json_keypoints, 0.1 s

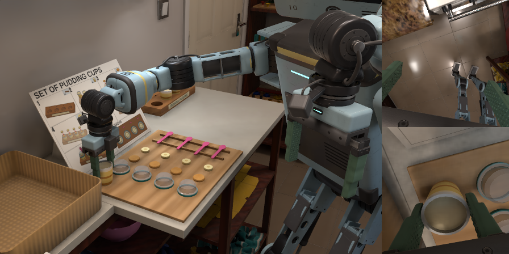R 647 -294 919, -1 -1 -100, -86 -51 1, 54. L 507 362 1224, 0 0 -100, 0 -100 0, 110. Base. Camera 970 736 1560, -47 -77 -43, -86 51 2
{"right": {"points": [648.0, -293.4, 1038.6, 678.6, -275.5, 918.2, 615.3, -313.2, 919.1]}, "left": {"points": [507.3, 361.7, 1344.5, 507.1, 297.1, 1224.3, 506.9, 427.1, 1224.7]}, "base": [0.0, 0.0, 0.000]}

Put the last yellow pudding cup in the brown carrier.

{"right": {"points": [648.1, -293.3, 1042.1, 676.1, -277.1, 921.7, 617.9, -311.7, 922.6]}, "left": {"points": [507.3, 361.7, 1344.6, 507.1, 297.1, 1224.4, 506.9, 427.1, 1224.8]}, "base": [-0.1, 0.0, 0.000]}
